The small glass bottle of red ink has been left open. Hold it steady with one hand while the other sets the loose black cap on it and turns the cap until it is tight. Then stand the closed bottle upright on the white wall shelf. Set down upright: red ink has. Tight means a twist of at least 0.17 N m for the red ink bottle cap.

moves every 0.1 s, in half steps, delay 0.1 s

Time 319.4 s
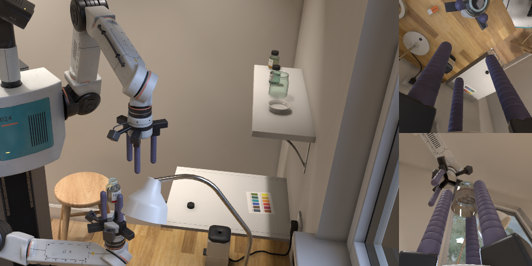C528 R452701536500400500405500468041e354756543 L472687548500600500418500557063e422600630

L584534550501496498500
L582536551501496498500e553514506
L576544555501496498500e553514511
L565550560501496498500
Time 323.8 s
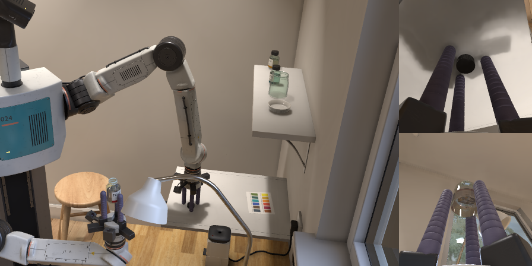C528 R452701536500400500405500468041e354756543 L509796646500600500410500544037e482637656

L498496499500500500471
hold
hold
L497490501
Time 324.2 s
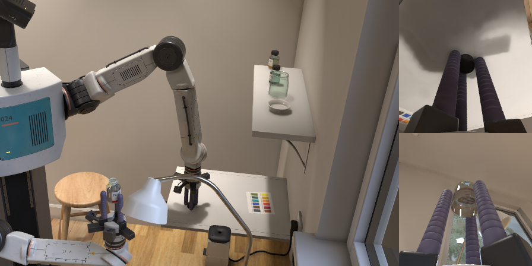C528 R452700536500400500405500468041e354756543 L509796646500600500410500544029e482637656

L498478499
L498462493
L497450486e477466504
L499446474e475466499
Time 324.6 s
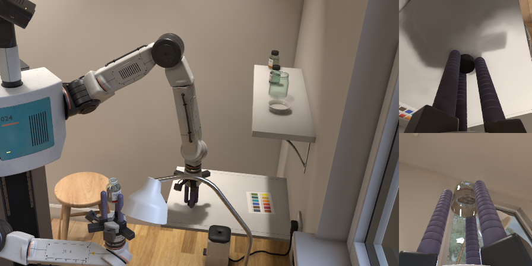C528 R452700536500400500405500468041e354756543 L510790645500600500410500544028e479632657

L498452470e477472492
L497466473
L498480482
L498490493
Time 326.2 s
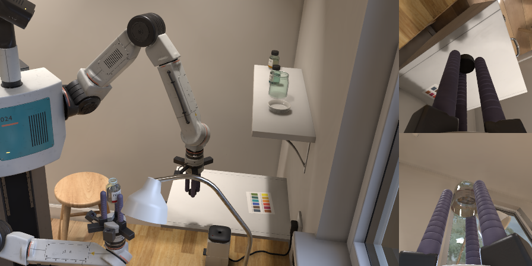C528 R452700536500400500405500468041e354756543 L510760619501600500410500544028e462615649

L498420429
L498418429
L496418430e475486487
L496420430
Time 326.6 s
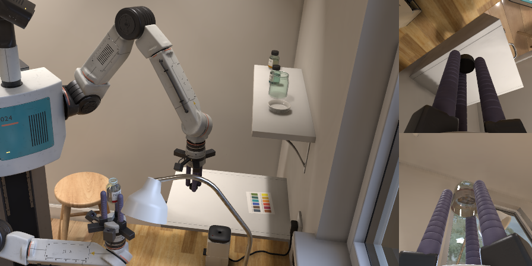C528 R452701536500400500405500468041e354756543 L510740602500600501410500544028e451608644

L496420430
L489422430
L485420429
L481420429e480496478
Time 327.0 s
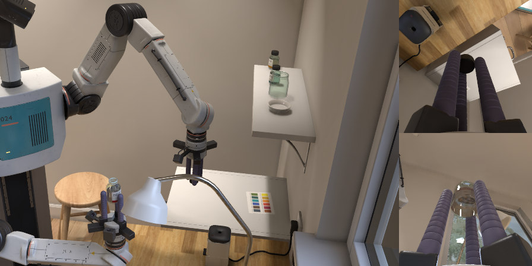C528 R452701536500400500405500468041e354756543 L509723586500600500410500544028e445605639

L478422432
L473424435
L464424434
L451426435
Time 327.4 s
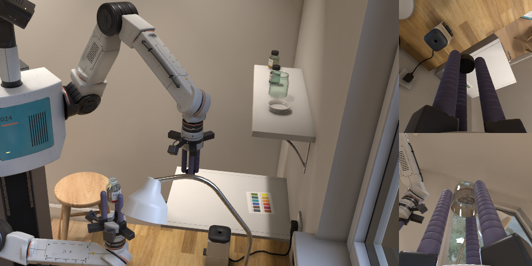C528 R452701536500400500405500468041e354756543 L505706570500600500410500544028e438603634

L443432441
L431440445e468494484
L422446452
L416452457
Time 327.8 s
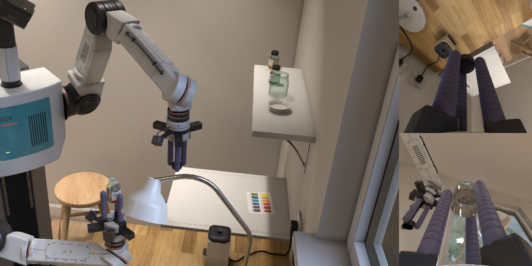C528 R452700536500400500405500468041e354756543 L494693558501600500410500544028e432602631

L409456456
L408464456
L409470456
L413482458e468502482
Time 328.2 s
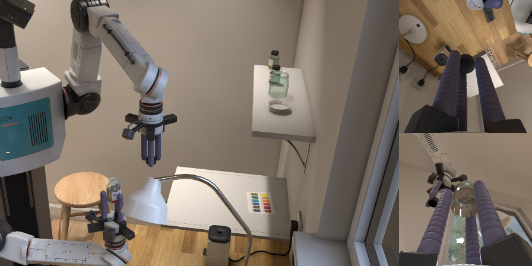C528 R452700536500400500405500468041e354756543 L475684548501600500410501544028e420600629

L417492459
L426502464
L437512473
L459524483
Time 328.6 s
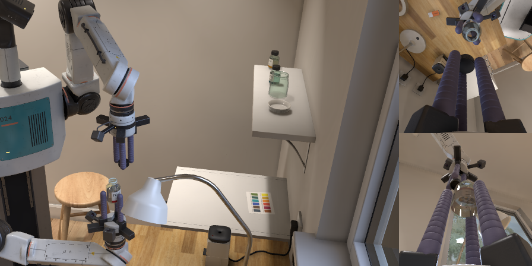C528 R452700536500400500405500468041e354756543 L455682538501600500410500544028e410600624

L481534493
L494534500
L497526501
L499512502498500499500
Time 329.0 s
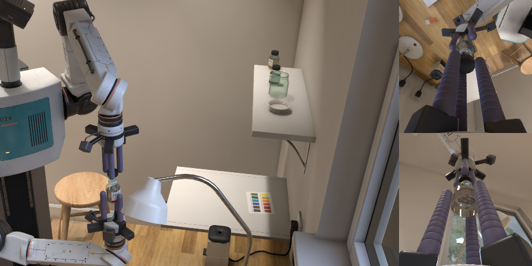C528 R452700536500400500405500468041e354756543 L452689536500600501410500544028e409601622

hold
hold
L497498501
hold
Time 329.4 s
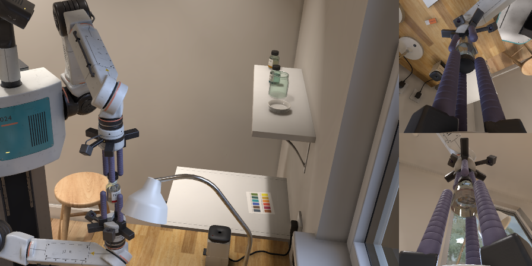C528 R452700536500400500405500468041e354756543 L452690536500600500410500544028e409601622

hold
hold
hold
hold
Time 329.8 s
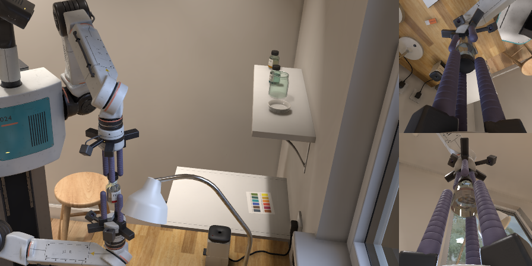C528 R452701536500400500405500468041e354756543 L452690536500600500410500544028e409601622

L497504501
L497510501
L497514501
L497512501
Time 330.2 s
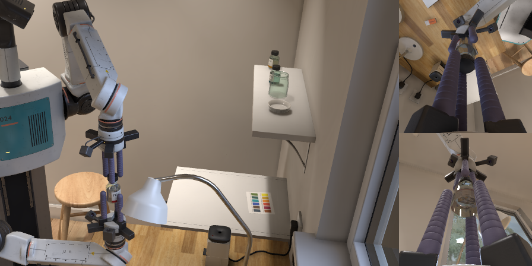C528 R452700536500400500405500468041e354756543 L452692536500600500410500544028e409601622

L497512501
L497510503500504500500
L497506501500522500500
L497504501500546500500
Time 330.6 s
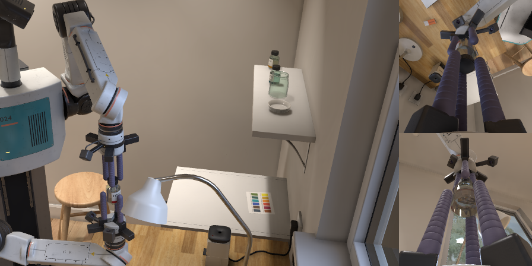C528 R452701536500400500405500469041e354756543 L452694536500600500411500545028e409601621

L499504504500572500500e551500512
L499504504500590500500
L499504502500600500500
L497504501500606500500e575510517
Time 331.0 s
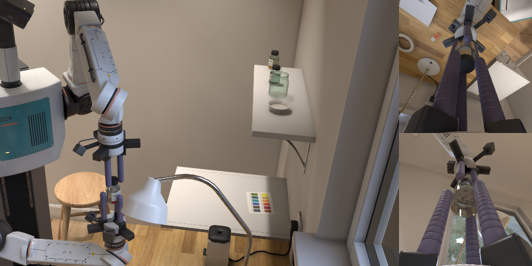C528 R452701536500400499405500469041e354756543 L452694536500600500451500587028e421601626

L497504501500606500500
L497504501500606500500
L497502501500606500500e579524512
L497502503500606500500
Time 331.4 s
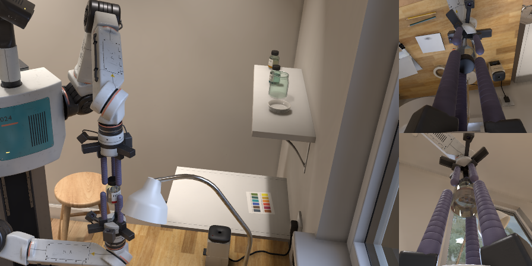C528 R452701536500400499405501469041e354756543 L452694536501600500529500596028e436604630

L497504501500606500500
L497504501500606500500e573538503
L497502501500606500500
L497502501500606500500
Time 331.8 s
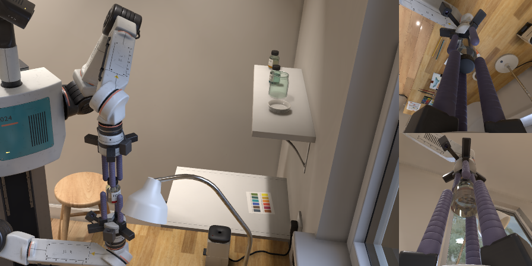C528 R452701536500400499405501469041e354756543 L452694536500600500589500546028e451610633

L497502501500606500500e565548496
L497502501500606500500
L497502501500606500500
L497502501500606500500e550552491
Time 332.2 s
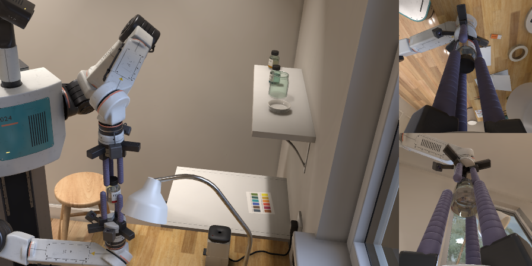C528 R452701536500400499405501469041e354756543 L452695536500600500595500468028e463619634

L496502501500604500500
L497502501500602500500e543552486
L497502501500602500500
L497502501500602500500e535550485
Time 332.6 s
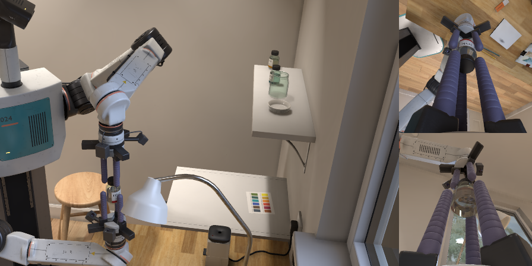C528 R452701536500400499405501469041e354756543 L452695536500600500544500410028e472629633

L497502501500600500500
L497502501500600500500e530552483
L497502501500602500500
L497502501500602500500e523552483
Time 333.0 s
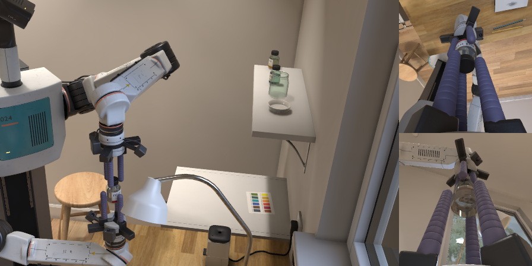C528 R452701536500400499405500469041e354756543 L452695536500600500470500405028e478639630

L497500501500600500500
L496500501501600498500e518552479
L496500501501602498500
L497502501500600500500
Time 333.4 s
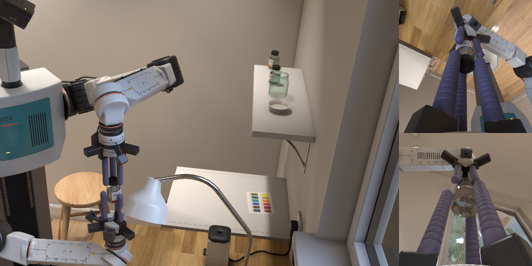C528 R452701536499400499405501469041e354756543 L452695536501600500412501453028e482649627

L497500501500596500500e513550481
L497500501500586500500
L498500499500572500500
L497500501500558500500
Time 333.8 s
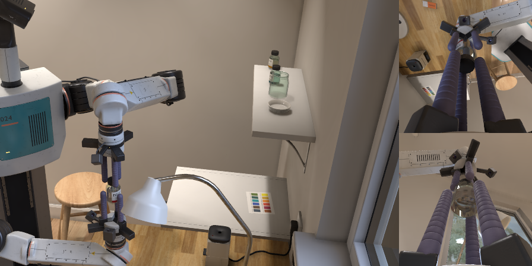C528 R452701536500400500405500469041e354755543 L452695536500600500402500519028e484658625

L496500501500544500500
L496500501500530500500e500522487
L496498501500520500500
hold
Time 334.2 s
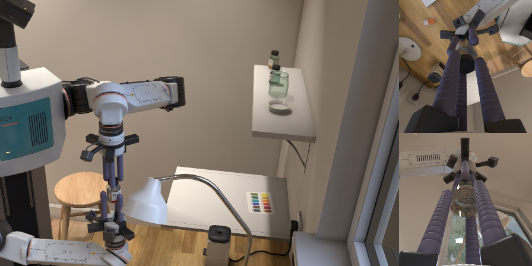C528 R452701536500400499405500469041e354756543 L452695536500600500411500546028e485661623

L496498501500504500500
hold
hold
L496500501500502500527
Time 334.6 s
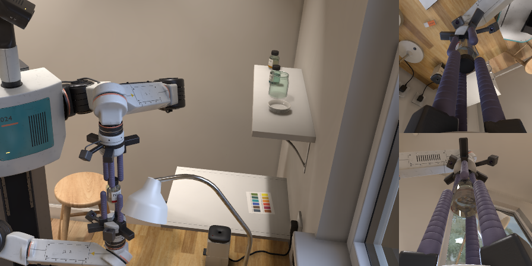C528 R452701536500400499405500469041e354756543 L452695536500600500412500548028e485661623

hold
hold
hold
hold
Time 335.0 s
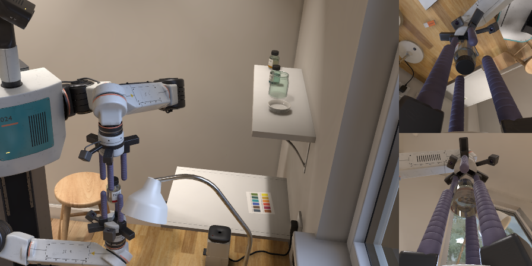C528 R452700536500400500405500468041e354756543 L452695536500600500412500548056e485661623

hold
L498498499498500499500
L498498499494500500500
L498498499487500500500
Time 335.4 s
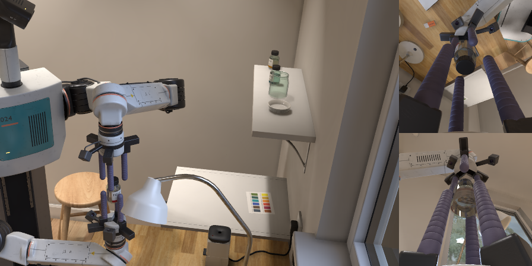C528 R452700536500400500405500468041e354756543 L452695536500600499412501548056e485662624

L497498497481500499500
L498498495473500499500
L496498492467500498500e523566525
L497496490464500500500
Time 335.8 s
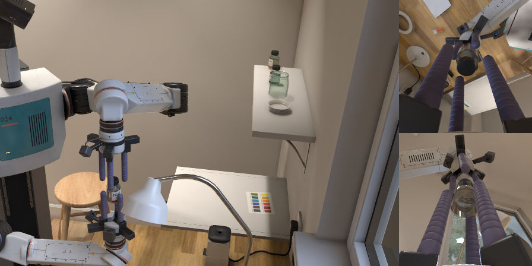C528 R452700536500400500405500468041e354756543 L452695535501598482413510547056e490672629

L499496491461500501500
L496496492462500499500
L496496492464500500500
L496494492464500500500
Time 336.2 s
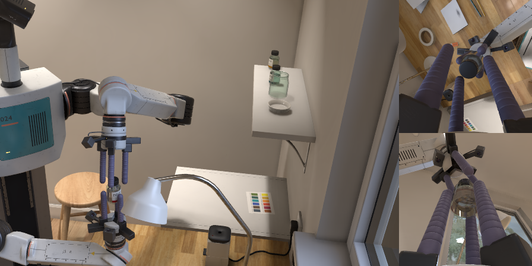C528 R452701536500400500405500468041e354755543 L452695533502589454413524543056e493686638

L496496492467500498500
L496496494473500499500e506538536
L497496497483502500500e504516529
L496496499489502500500
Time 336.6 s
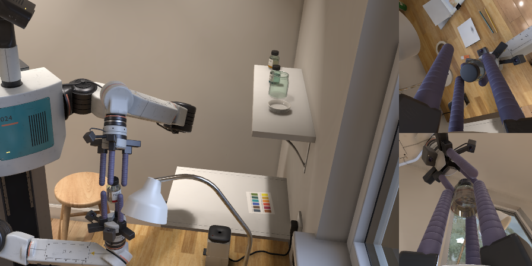C528 R452701536500400500405500468041e354756543 L452694531502577437413533536056e494693644

L496496501496500501500
L496498501
hold
L496498501500500500460
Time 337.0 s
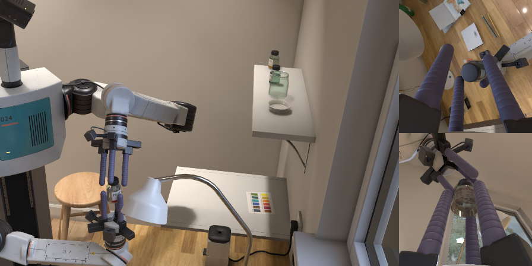C528 R452700536500400500405500468041e354756543 L452694531502574433413534535056e494694647

L497498501500500500460
L497498501500500500460
L496498501500500500490
L496498501500500500490
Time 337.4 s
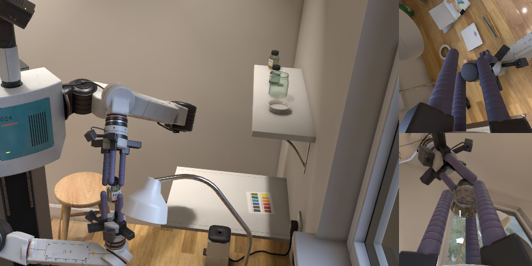C528 R452700536500400500405500469041e354756543 L452694531502574433413534535035e495694647

L496498501500500500490
hold
hold
hold
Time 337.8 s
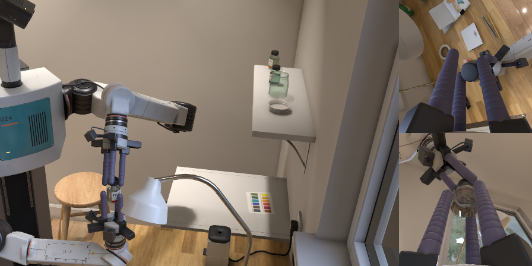C528 R452700536500400500405500468041e354756543 L452694531502574433413534535035e495694647

hold
hold
hold
L494498500
hold
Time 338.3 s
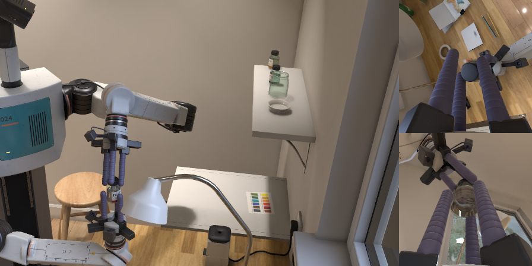C528 R452700536500400500405500468041e354756543 L452694531502574433413534535035e494694647

hold
R497496501500500500511
hold
hold
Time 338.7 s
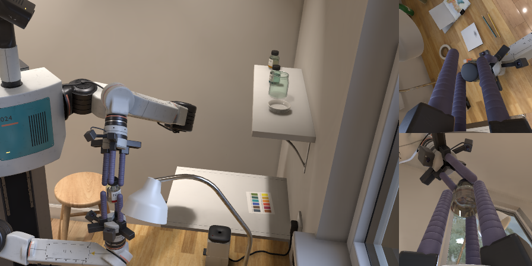C528 R452700536500400499405501468052e354756543 L451694531502574433413534535035e494694646

hold
hold
L497486501
L497474501
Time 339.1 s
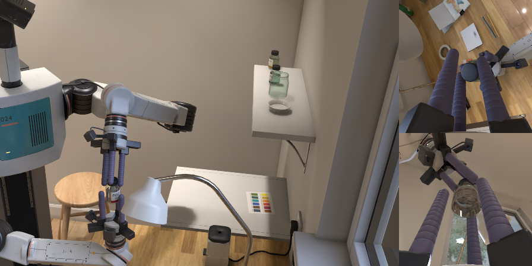C528 R452700536500400500405500468052e354756543 L452693531502574433413534535035e494693646

L496450501
L497428501
L505410508e497448486
L517402519500498500500e498448495
